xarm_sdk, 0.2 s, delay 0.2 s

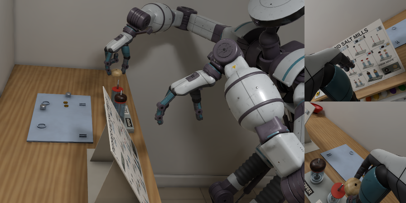R 647 -325 199, -3 13 -99, 97 23 0, 29, tips 21 23 153, 22 91 154, 9 55 80. L 563 211 252, 0 0 -100, -100 0 0, 119, tips 22 14 152, 30 -130 154, 6 -130 154. Base. Camera 1065 1231 809, -33 -85 -42, -94 30 13
right.set_servo_cartesian([647.4, -325.0, 198.8, 180.0, -7.5, 103.6])
right.set_gripper_position(210)
right.move_thumb(21.0, 23.1, 153.0)
right.move_index(22.0, 90.8, 154.3)
right.move_middle(8.7, 55.0, 79.5)
left.set_servo_cartesian([562.6, 210.7, 251.7, 180.0, 0.0, -90.0])
left.set_gripper_position(850)
left.move_thumb(21.5, 13.6, 151.9)
left.move_index(29.9, -129.6, 153.6)
left.move_middle(5.8, -130.1, 154.5)
base.move(0.0, 0.0, 0.0)

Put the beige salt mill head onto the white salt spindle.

right.set_servo_cartesian([645.3, -309.9, 198.6, 180.1, -7.5, 103.5])
right.set_gripper_position(101)
right.move_thumb(22.5, 37.1, 150.9)
right.move_index(23.8, 77.4, 152.1)
right.move_middle(8.8, 55.0, 79.4)
left.set_servo_cartesian([562.8, 210.7, 251.5, 180.0, 0.0, -90.0])
base.move(0.1, 0.1, 0.0)
